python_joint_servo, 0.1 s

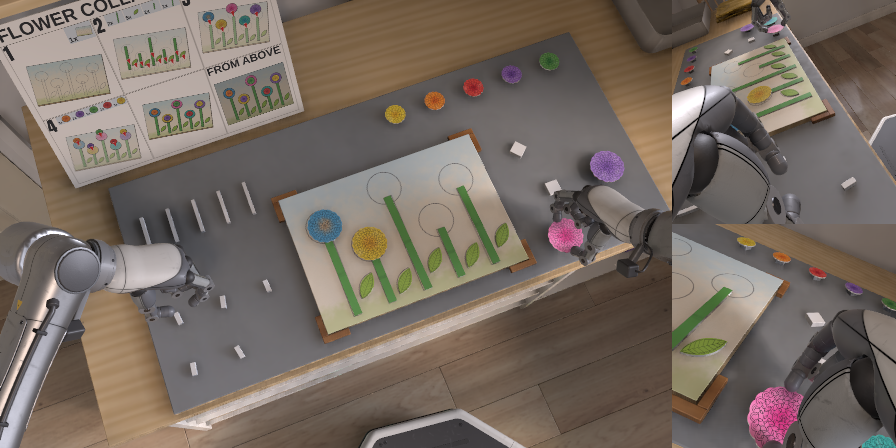R joints 64 93 -68 129 -108 42 -119, 483 -244 39, -3 29 -96, 99 13 0, 29, tips 14 17 124, 17 77 124, 7 47 73, -11 44 65. L joints 69 93 -55 107 141 -81 -42, 484 362 150, -28 -5 -96, -18 98 0, 9, tips 17 -33 122, 18 -69 124, 7 -47 80, -11 -43 71. Torso joints 574. Base. Camera 250 194 1089, 31 -7 -95, -24 -97 0
right.servo_j([1.110, 1.630, -1.179, 2.256, -1.885, 0.729, -2.085])
right.gripper.move(0.029)
right.move_thumb(0.014, 0.017, 0.124)
right.move_index(0.017, 0.077, 0.124)
right.move_middle(0.007, 0.047, 0.073)
right.move_ring(-0.011, 0.044, 0.065)
left.servo_j([1.202, 1.618, -0.962, 1.870, 2.460, -1.405, -0.739])
left.gripper.move(0.009)
left.move_thumb(0.017, -0.033, 0.122)
left.move_index(0.018, -0.069, 0.124)
left.move_middle(0.007, -0.047, 0.080)
left.move_ring(-0.011, -0.043, 0.071)
torso.move(0.574)
base.move(0.000, 0.000, 0.000)

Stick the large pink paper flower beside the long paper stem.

right.servo_j([1.111, 1.630, -1.178, 2.256, -1.882, 0.729, -2.086])
right.gripper.move(0.014)
right.move_thumb(0.014, 0.022, 0.124)
right.move_index(0.018, 0.073, 0.122)
right.move_middle(0.007, 0.048, 0.071)
right.move_ring(-0.011, 0.045, 0.063)
left.move_index(0.018, -0.068, 0.123)
left.move_middle(0.006, -0.047, 0.080)
left.move_ring(-0.011, -0.044, 0.071)
